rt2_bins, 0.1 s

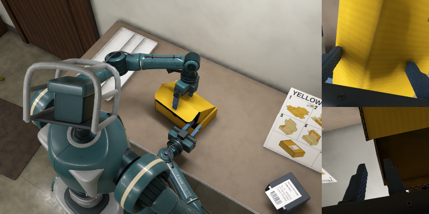R 437 -116 120, 99 5 -15, -5 100 -2, 28. L 485 -7 151, -26 -2 -97, 97 2 -26, 104. Base. Camera -147 -510 1366, 38 38 -84, 67 -74 -4

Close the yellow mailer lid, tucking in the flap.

0 126 117 129 119 137 144 174 128 128 128 128 128 128 15 128 128 128
